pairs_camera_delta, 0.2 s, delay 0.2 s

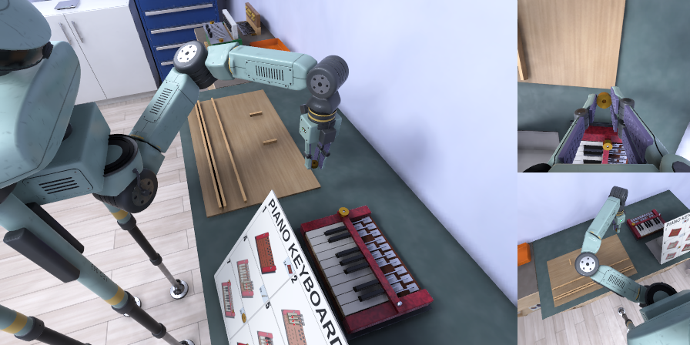R 152 -31 739, 4 68 73, 93 -28 21, 22. Base. Camera 641, -4 -68 -73

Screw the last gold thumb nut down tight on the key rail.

position x=+36 y=+72 z=-69 rotation rx=-0.3 ry=-0.3 rz=-0.8 grip=-22 | base forward=+0 left=+0 turn_left=+0.0
